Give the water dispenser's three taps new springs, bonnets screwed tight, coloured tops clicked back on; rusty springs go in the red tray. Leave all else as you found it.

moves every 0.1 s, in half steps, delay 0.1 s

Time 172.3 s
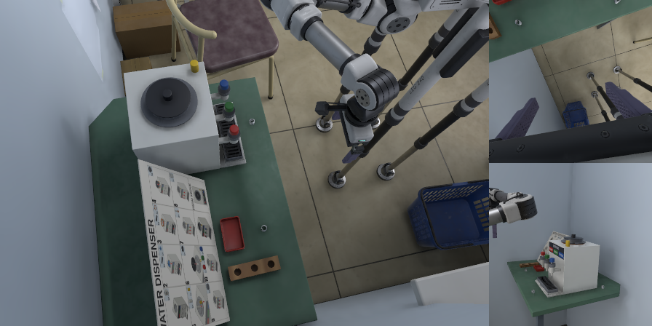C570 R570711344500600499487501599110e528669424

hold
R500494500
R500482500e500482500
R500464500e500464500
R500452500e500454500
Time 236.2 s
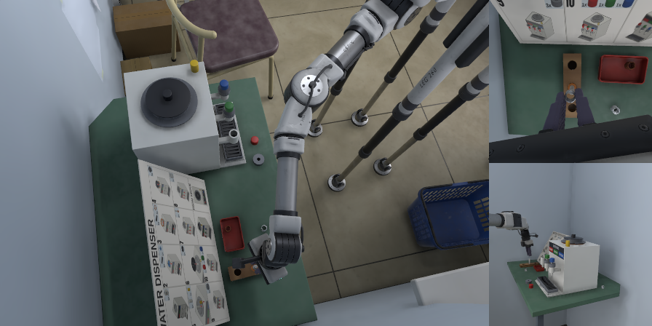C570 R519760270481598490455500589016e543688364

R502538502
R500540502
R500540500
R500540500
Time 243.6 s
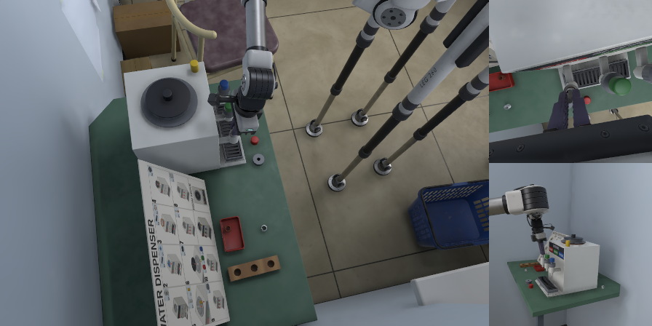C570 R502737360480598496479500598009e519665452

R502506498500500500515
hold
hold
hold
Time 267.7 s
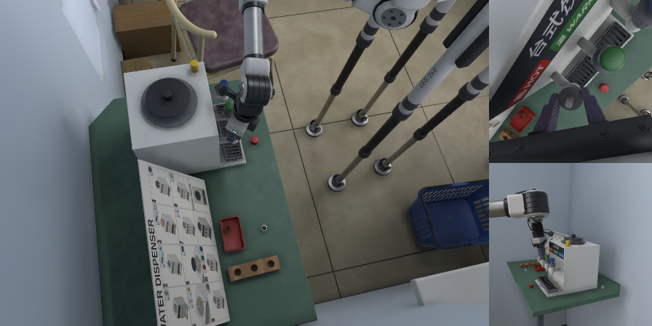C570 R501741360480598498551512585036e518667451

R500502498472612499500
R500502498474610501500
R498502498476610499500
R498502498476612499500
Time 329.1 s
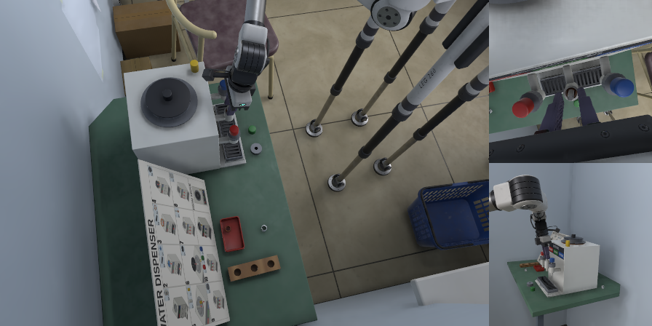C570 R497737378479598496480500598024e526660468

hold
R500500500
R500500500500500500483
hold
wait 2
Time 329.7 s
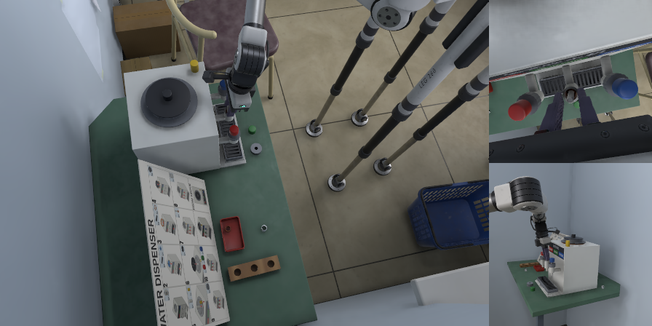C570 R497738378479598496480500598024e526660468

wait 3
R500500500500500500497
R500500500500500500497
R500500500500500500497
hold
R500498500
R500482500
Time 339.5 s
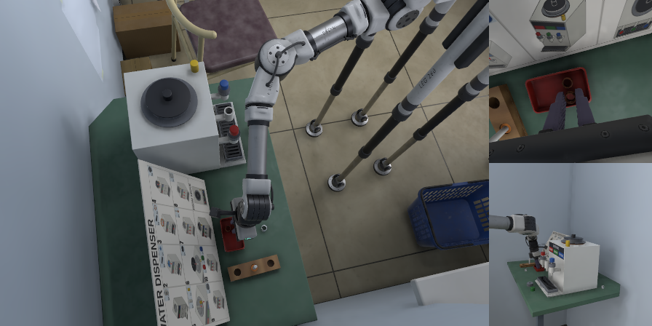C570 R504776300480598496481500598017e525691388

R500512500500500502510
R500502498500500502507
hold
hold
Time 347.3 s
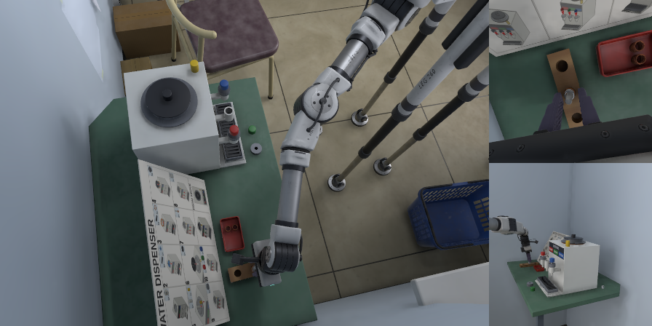C570 R518771270479598496480500598025e550694359

R502500500500500500481
hold
hold
hold
hold
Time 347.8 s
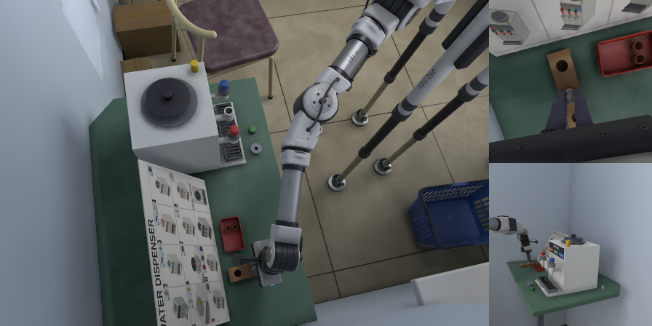C570 R519771270479598496480500598009e550694359

hold
R500500500500500500497
R500500500500500500497
R500500500500500500497
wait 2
R500480500
R497460506
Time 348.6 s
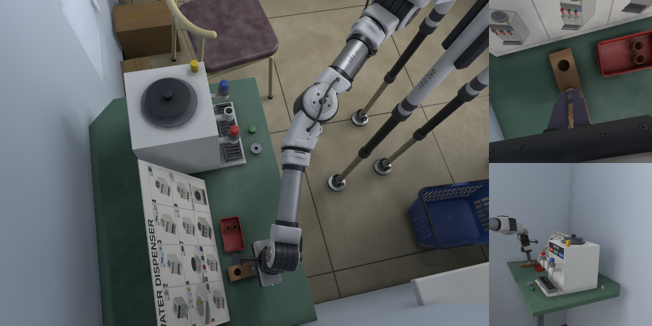C570 R519769270479598496480500598008e549694359

R493446527
R490444553
R485440577
R482438590
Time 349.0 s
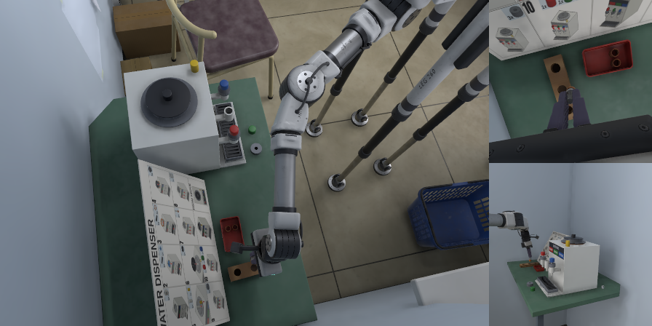C570 R517759277479598496479500598008e540687367

R481438596
R481438596
R481438596
R481438598
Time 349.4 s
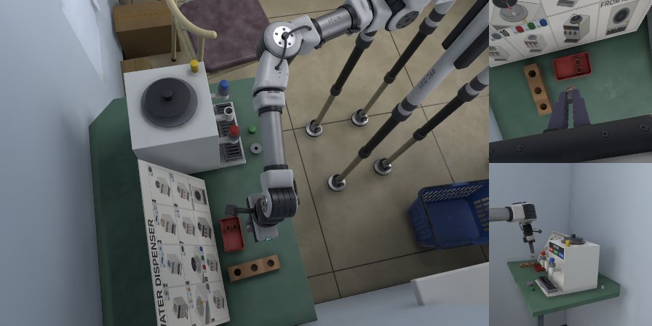C570 R513746297479598495479500598008e525676387

R481438596
R481438596
R481436596
R481438598
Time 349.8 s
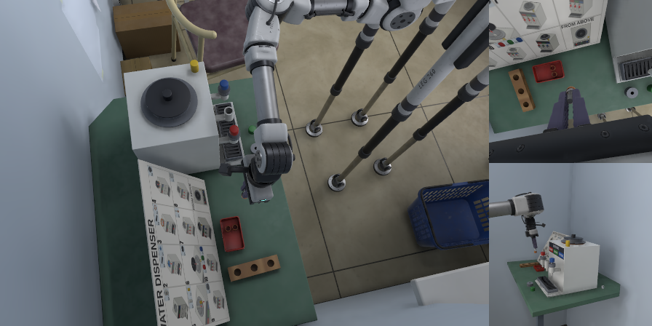C570 R509731320479598496480500598008e518663413

R480444600
R480450602e500474605
R480460606
R479470610
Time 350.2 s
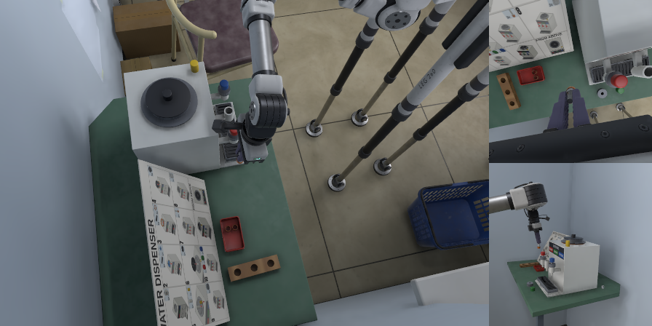C570 R505722339479598496479500598008e518658429

R479482612
R477492614
R477498610
R480500604
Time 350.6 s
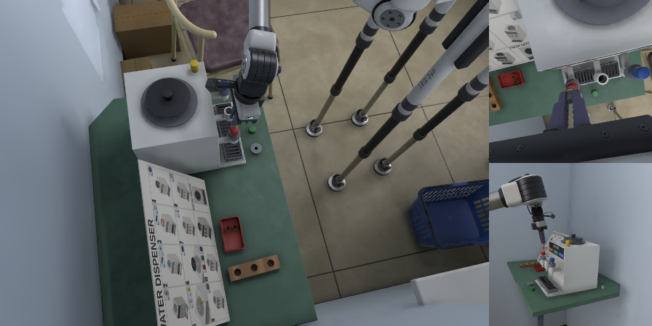C570 R500718365479598496480500598008e524656458

R485500581500500500500
R490500555
R495500528
hold
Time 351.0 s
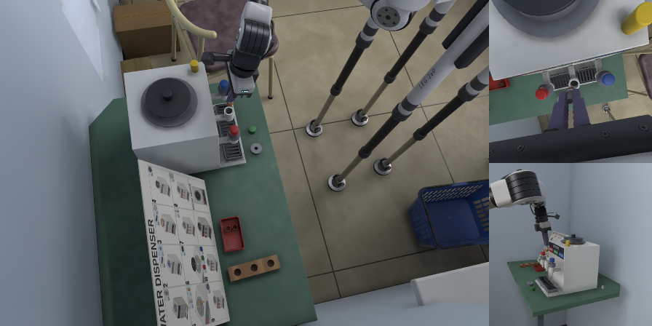C570 R498718378479598495479500598008e529656470

hold
R500500500
R500504500
R500522500
R500540500
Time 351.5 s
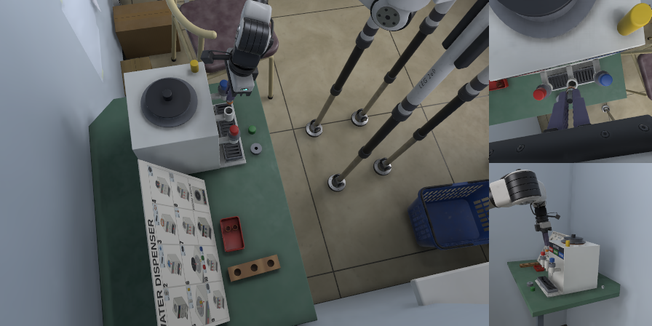C570 R498719378479598496480500598008e528656470

R500552500
R502556500
R502550500
R500542500
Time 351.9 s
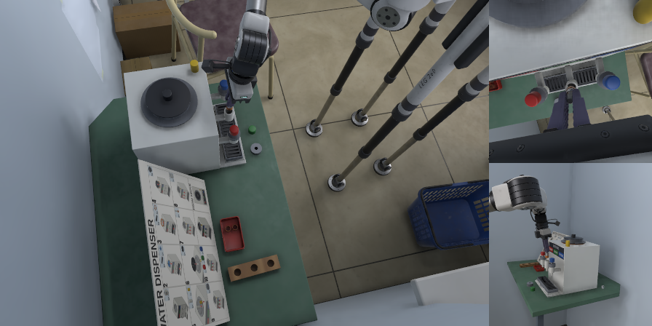C570 R498730378479598496480500598008e527662470

R500538500
R502538498
R500526500
R500512500500500498515
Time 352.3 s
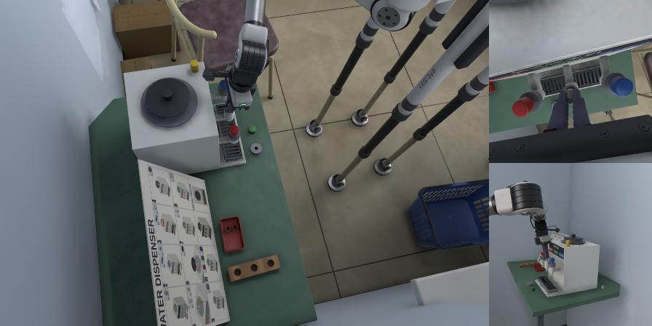C570 R498738378479598496480500598008e526665469

hold
hold
hold
hold
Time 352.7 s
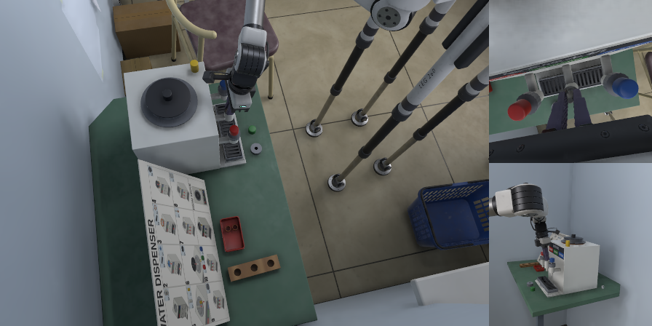C570 R498739378480598496480500598023e525665469

hold
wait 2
R500482500
R502460500
R508444497
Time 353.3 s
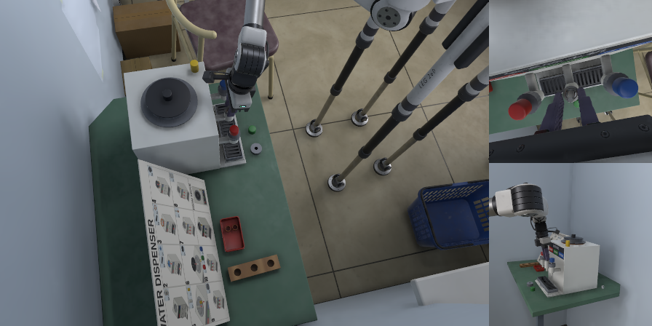C570 R498737378480598496480500598023e526665469

R517442490500500500525
R539460478
R558488468
R556528466
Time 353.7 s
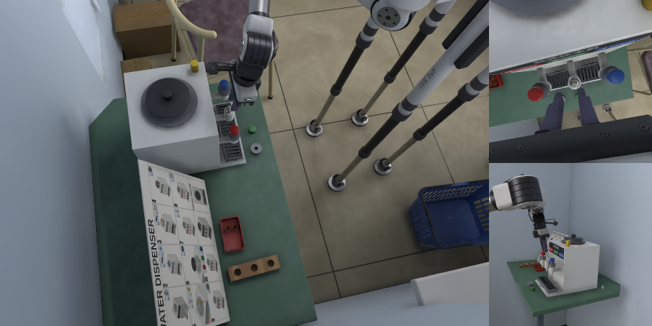C570 R504726375480598496480500598024e526658467

R546562471
R535588480e479542475
R530598485e479554475
R528602485e479558473
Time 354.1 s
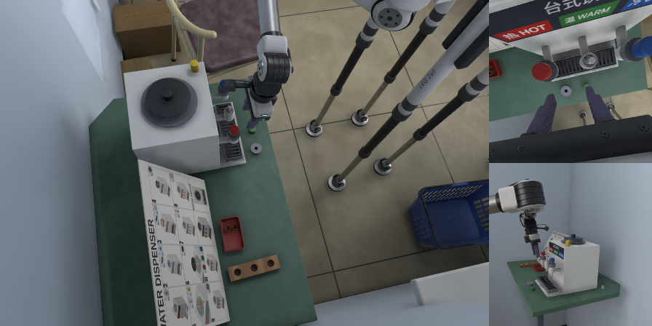C570 R512738370480598496480500598048e523663462

R526602485e481558472
R526600485
R524592487
R519572488
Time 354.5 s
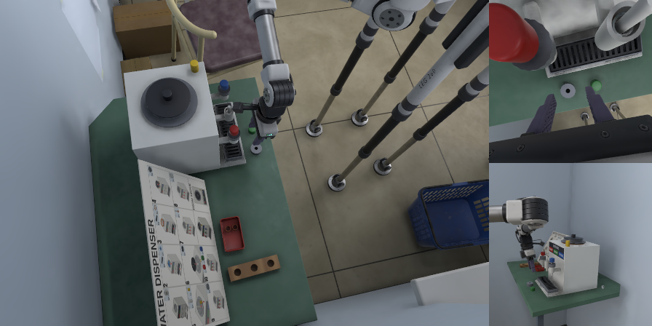C570 R518762367480598496480500598048e518678454

R513548493
R506524497
hold
R500500500
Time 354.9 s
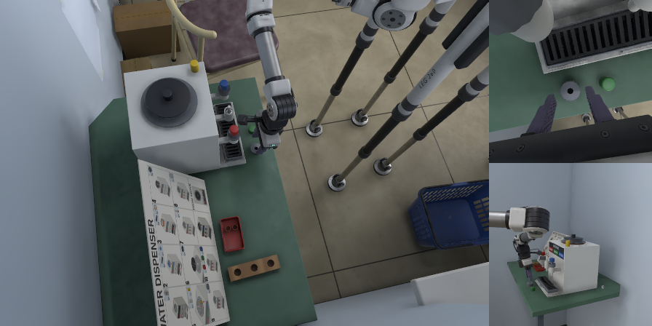C570 R521771365480598496480500598048e517682452

hold
R500502500
R500516500
R500532498
R500538498
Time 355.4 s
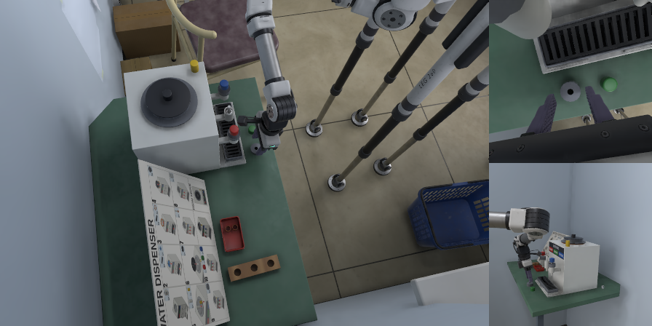C570 R521774365480598496480500598048e517684451

R500536498
R500526500
R500514500
R500504500
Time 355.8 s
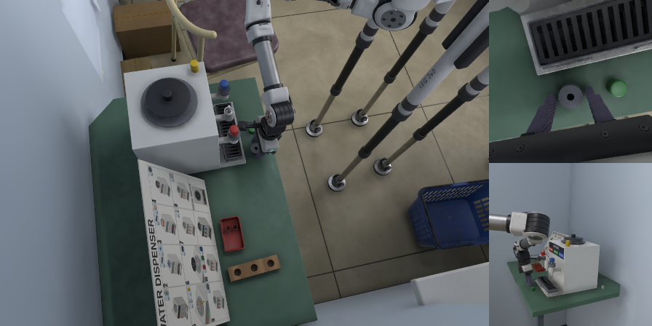C570 R521780365480598496480500598048e517687450

hold
R500500500500500502478
hold
R500500500
